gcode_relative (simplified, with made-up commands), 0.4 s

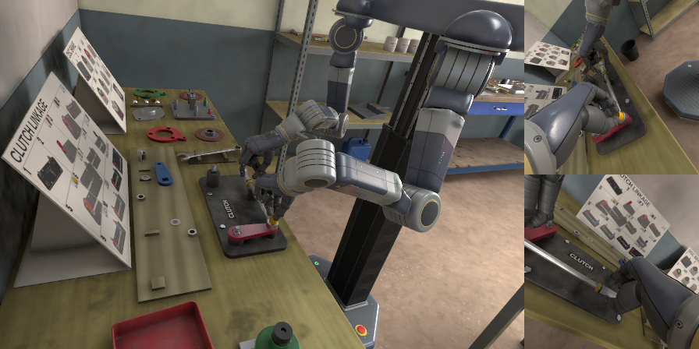R 426 -16 58, 26 0 -97, 97 -2 26, 12, tips 15 27 124, 15 65 125, 7 44 74, -10 40 66, -21 39 60. L 434 181 74, 1 -3 -100, 1 100 -3, 3, tips 15 -38 124, 24 -56 125, 6 -56 125, -10 -40 66, -22 -40 59. Base. Camera 741 694 527, -38 -77 -51, -92 36 15

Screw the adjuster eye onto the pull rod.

T1 G91 G1 X0.6 Y-2.2 Z-0.6 A0.0 B-0.7 C0.0 S13.2
T1 M100 (index) 0.0 1.0 0.3
T2 G91 G1 X0.0 Y0.0 Z0.0 A0.0 B0.0 C0.0 S10.8
